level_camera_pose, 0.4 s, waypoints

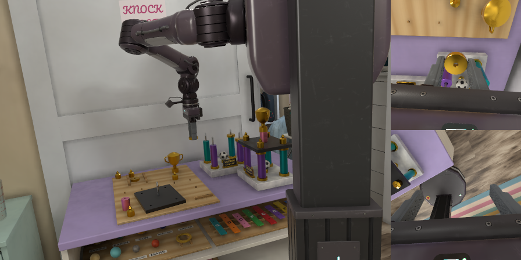R 494 124 1095, 0 100 0, 99 0 -12, 110. L -36 281 1229, -1 100 1, -24 -1 97, 36. Base. Camera 459, -2 21 98, 100 9 0
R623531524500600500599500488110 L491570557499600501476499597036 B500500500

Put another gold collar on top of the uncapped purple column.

R624531524500600500599500488110 L509564558499600500476500597029
